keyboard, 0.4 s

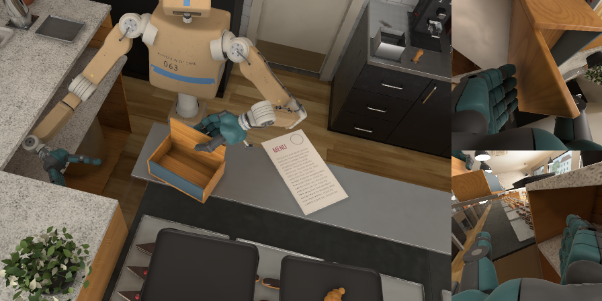R -483 1404 770, 84 7 -54, -54 21 -81, 156, tips 0 -96 181, 43 93 184, 14 93 184, -14 93 184, -43 93 184. L 20 1150 815, -76 64 -4, -20 -29 -94, 41, tips 0 35 180, 43 -33 183, 14 -33 183, -14 -33 183, -43 -33 183. Camera 2516, 8 83 56, 100 -9 0

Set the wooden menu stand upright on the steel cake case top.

L> x9 thumb 0 -6 0 index 0 4 1 middle 0 4 1 ring 0 4 1 little 0 4 1
